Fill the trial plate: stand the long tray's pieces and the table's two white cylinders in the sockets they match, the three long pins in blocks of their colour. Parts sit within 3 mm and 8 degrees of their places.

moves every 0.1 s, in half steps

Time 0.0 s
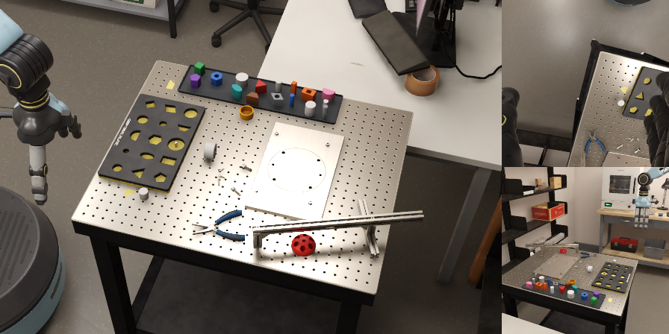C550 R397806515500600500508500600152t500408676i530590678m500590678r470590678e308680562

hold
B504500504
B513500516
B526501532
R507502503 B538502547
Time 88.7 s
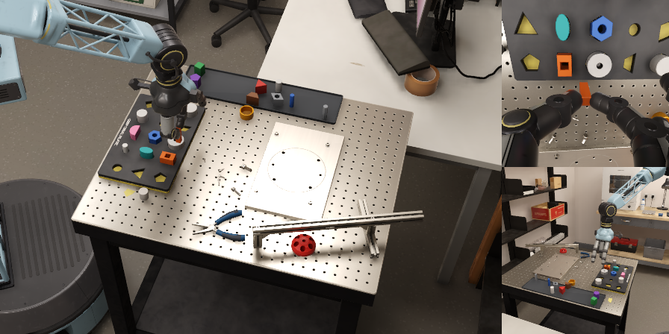C550 R455845574504600508529491595007t500484675i530594676m500515677r470598675e364713527

R459532468500496502500
R483524485500498502500
hold
hold
hold
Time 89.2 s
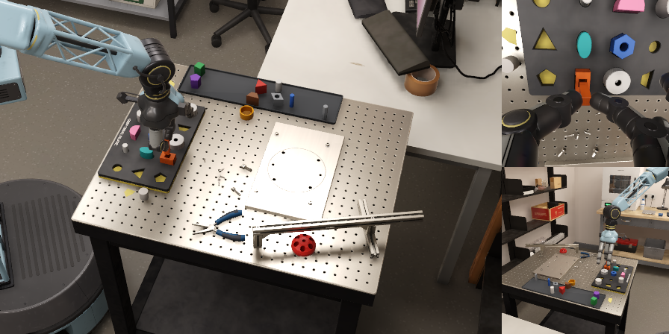C550 R449849570503600509527491596007t500484675i530594676m500515677r470598676e361714525

R500508500
R498514500
R498516500502500498500
R500514500
R500514500
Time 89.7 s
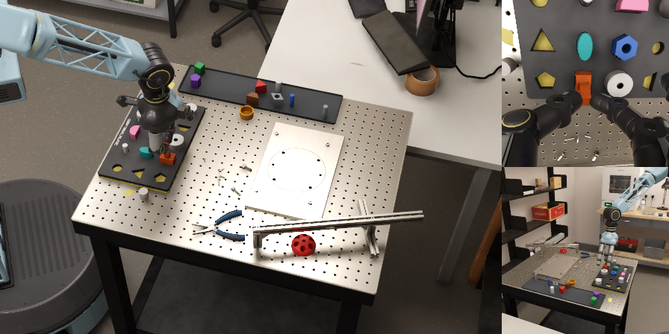C550 R449852570503599509527490596007t500484675i530594676m500515677r470598676e362715524

R502516500
R500520500e511514494
R500526500e514516491
R500524500e513514495
R500518502e512508498
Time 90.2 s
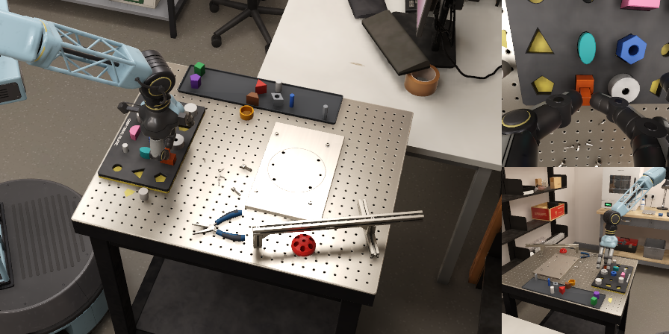C550 R450858570503599510527490596007t500484675i530594676m500515677r470598676e365718523

Re504504499
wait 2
R500500500
hold
Rt500503499m500494498
Rt500499500m500499500
Rm500501500
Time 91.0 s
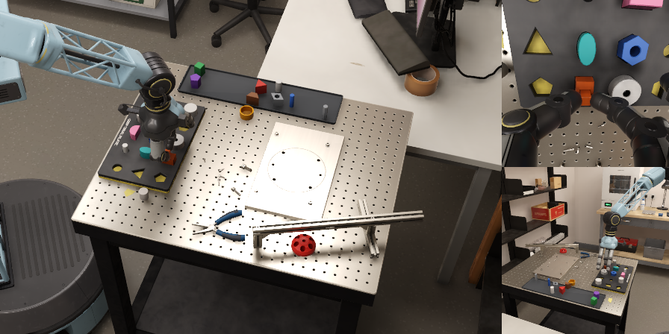C550 R449859570504599509527490596009t500483676i530594676m500516678r470598676e365719522

hold
Rt500499500m500501500
Rt500498500i500502499m500501500r500502499
Rt500495500m500504500
hold
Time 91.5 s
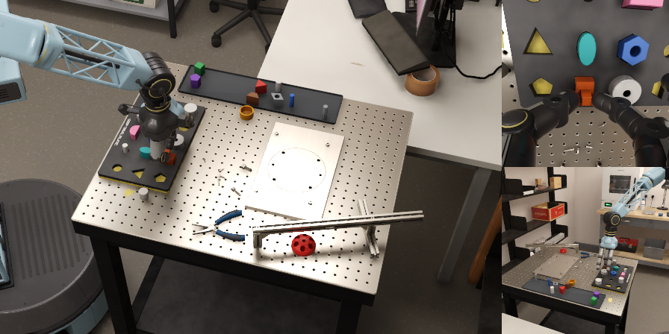C550 R449859570503599509527490596015t500480676i530595675m500519678r470599675e365719522

Rt500496500i500512494r500511493
Ri500519489r500515490
R500496500i500517490r500519487
R500488500i500516489r500514490
R500476500i500512491r500510492
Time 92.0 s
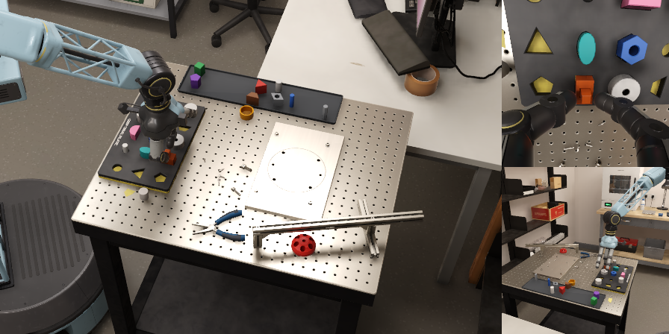C550 R449858570503599509527490596020t500477676i530618662m500521678r470620661e365718523

R500466500i500508494r500506495
R515462511t500498500i500505496m500501500
R540464526498494500500e525500511
R567474545498490502500
R588488559498488502500m500501500
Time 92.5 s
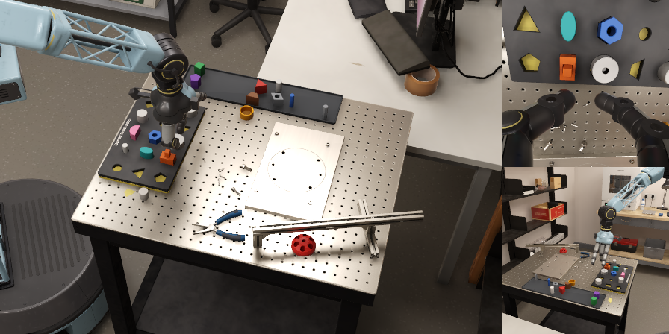C550 R459849576502600509523491597023t500476676i530624657m500521678r470625657e368717525

R596498566498488500500e596532527
R598502567498488500500e596538529
R597500565498488500500e592540532
R599500565498488498500e592538538
R598500567500488498500e589538543
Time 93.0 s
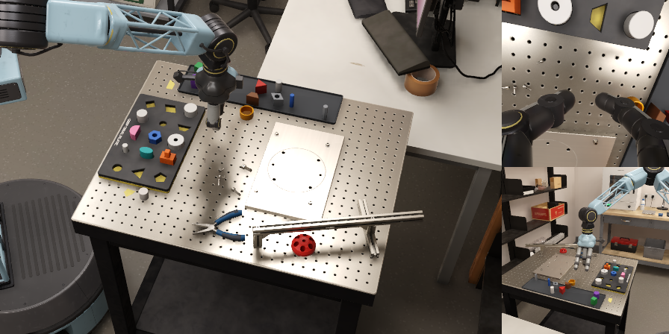C550 R483849592501600508512492599023t500475676i530624657m500522678r470625657e392727533

R597500565500488498500e586540547
R597500565498488498500e584544550
R598500567498488498500e583546554
R598500567498488498500e580544561
R597500565498488498500e578546568
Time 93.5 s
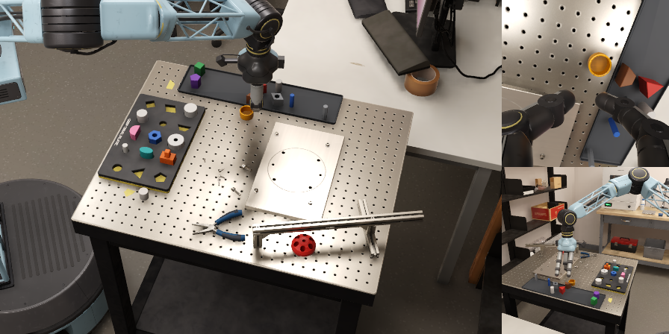C550 R508849609499600507502493600023t500475676i530624657m500522678r470625657e414738546

R599500565497488496500e574550570
R599502565497488496500e571552575
R585510556497488496500e561550569
R562520542498490498500
R536522523
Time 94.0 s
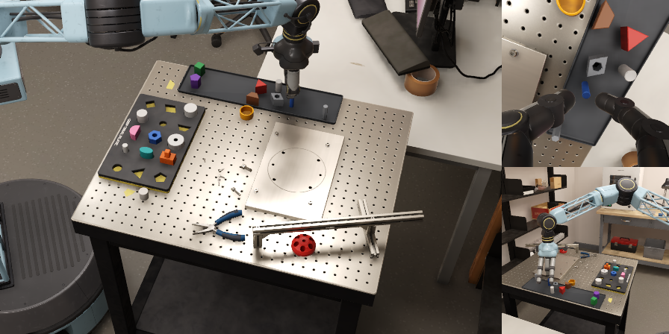C550 R528852622498600505492495600023t500475676i530624657m500522678r470625657e431752563

R516512509
hold
hold
hold
hold
R500512498502498498500
